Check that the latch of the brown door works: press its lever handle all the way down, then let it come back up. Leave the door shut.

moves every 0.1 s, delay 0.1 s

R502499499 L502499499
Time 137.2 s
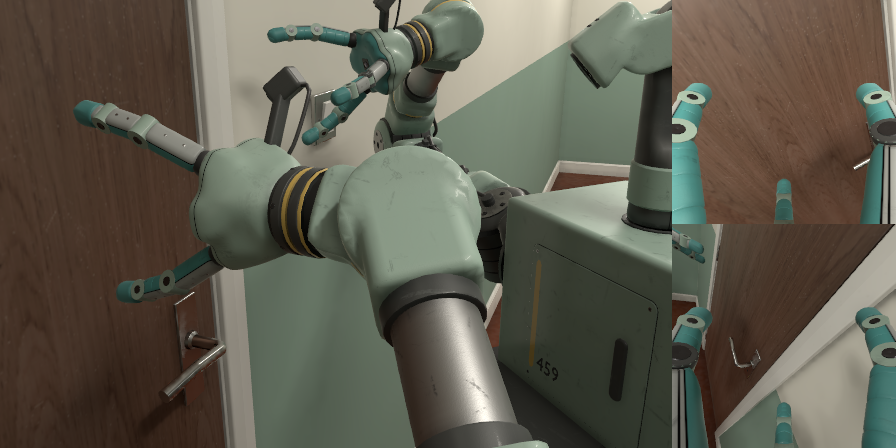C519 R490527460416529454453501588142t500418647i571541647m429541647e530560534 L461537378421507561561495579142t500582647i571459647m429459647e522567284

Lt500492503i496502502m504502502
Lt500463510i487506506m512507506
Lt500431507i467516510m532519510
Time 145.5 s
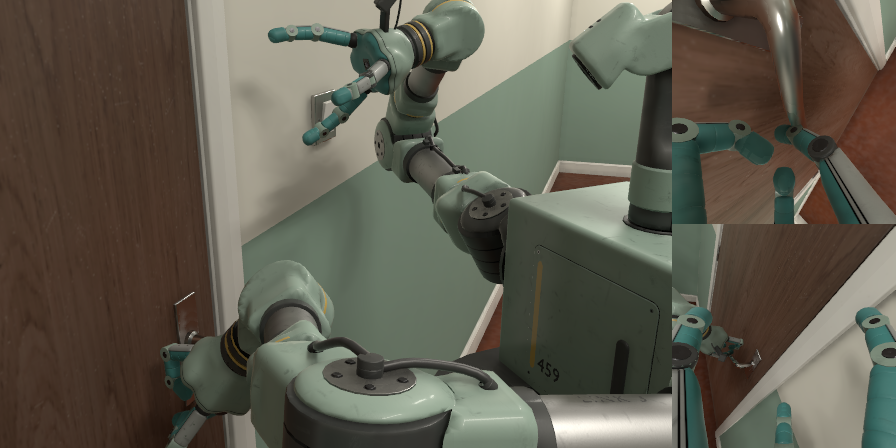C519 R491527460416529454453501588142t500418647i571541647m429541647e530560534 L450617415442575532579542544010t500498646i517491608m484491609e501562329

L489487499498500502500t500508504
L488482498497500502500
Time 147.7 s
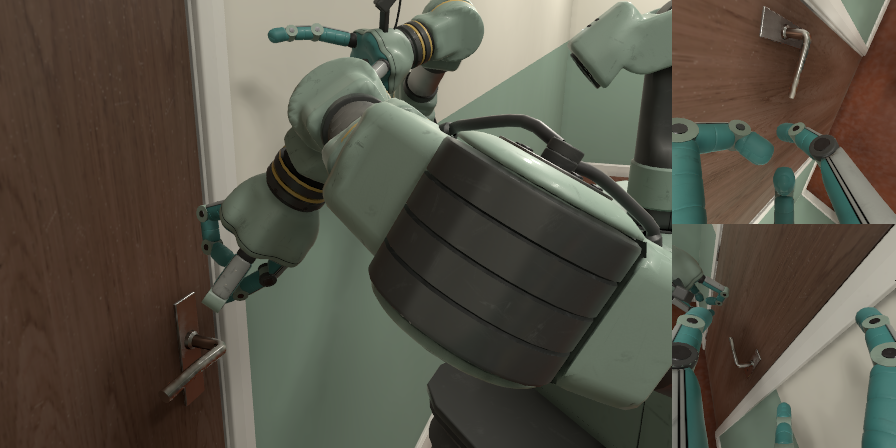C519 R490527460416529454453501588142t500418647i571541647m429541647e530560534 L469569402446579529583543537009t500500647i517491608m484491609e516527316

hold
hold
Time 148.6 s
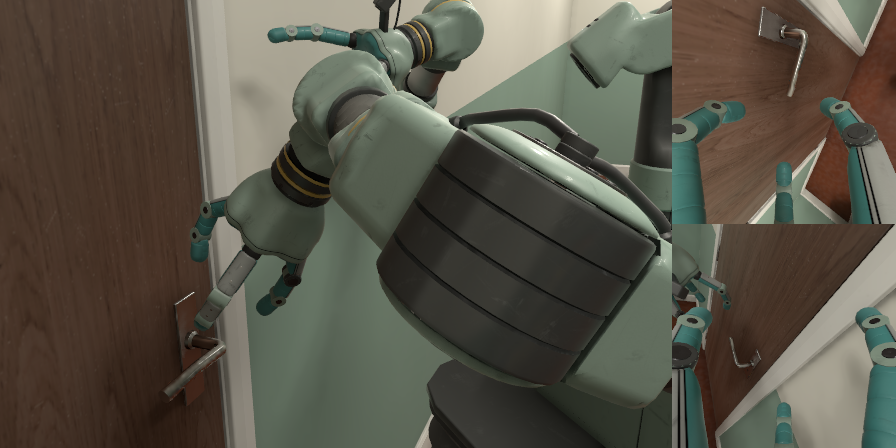C519 R490527460416529454453501588142t500418647i571541647m429541647e530560534 L469569401447580528583542537120t500569651i558466648m442466648e516527316

Lt500513495i513493498m487493498
Li504498499m496497499
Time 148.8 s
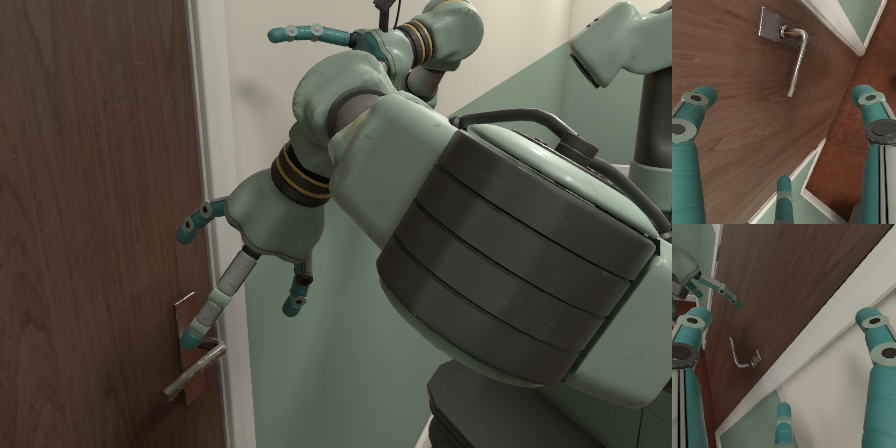C519 R490527460416529454453501588142t500418647i571541647m429541647e530560534 L469569401447580528583542537142t500580647i569460647m431460647e516527316

hold
hold
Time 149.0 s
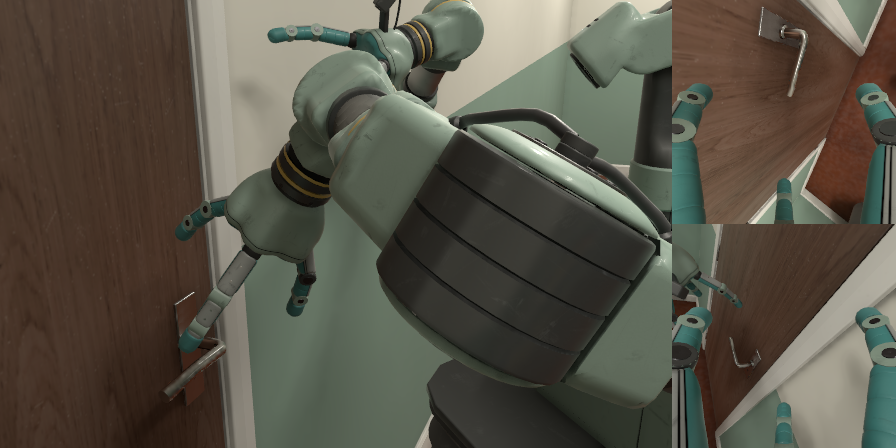C519 R490527460416529454453501588142t500418647i571541647m429541647e530560534 L469569401447580528583542537142t500582646i571459647m429459647e516527316

hold
hold
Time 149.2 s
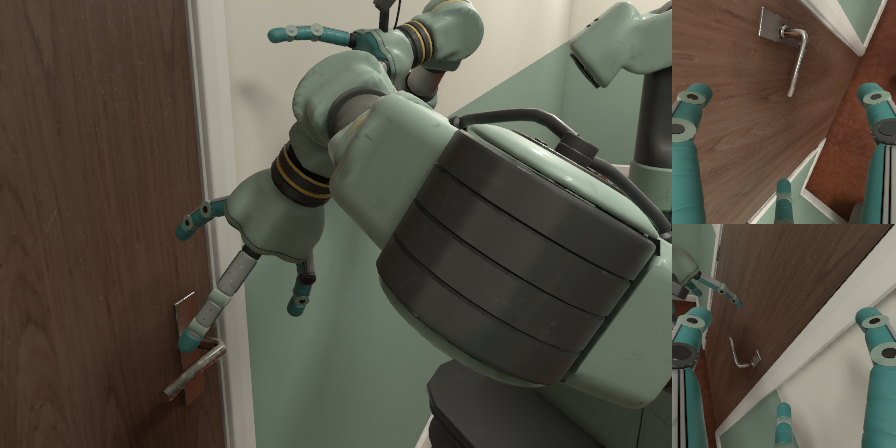C519 R490527460416529454453501588142t500418647i571541647m429541647e530560534 L469569401447580528583542537142t500583646i571459646m429459647e516527316

hold
hold
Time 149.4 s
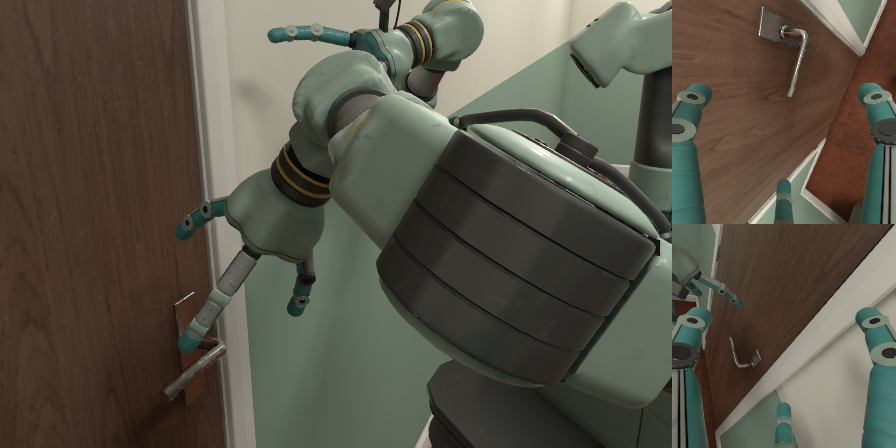C519 R490527460416529454453501588142t500418647i571541647m429541647e530560534 L469569401447580528583542537142t500582646i571459646m429459647e516527316

hold
hold
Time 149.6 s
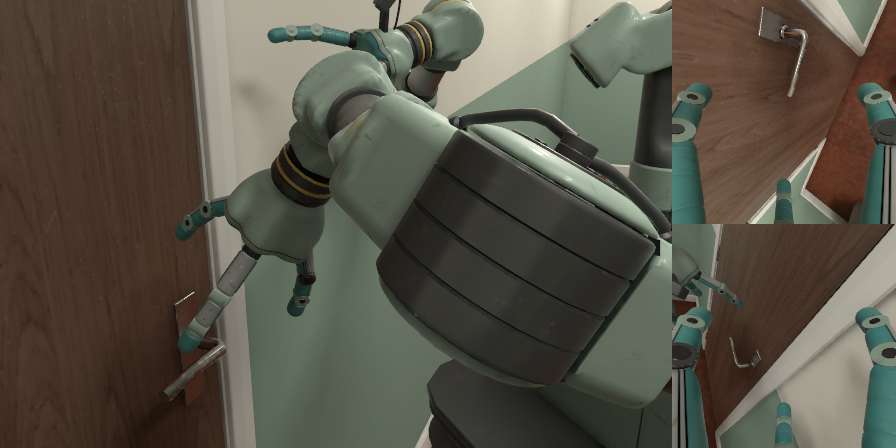C519 R490527460416529454453501588142t500418647i571541647m429541647e530560534 L469569401447580528583542537142t500582646i571459646m429459647e516527316

done
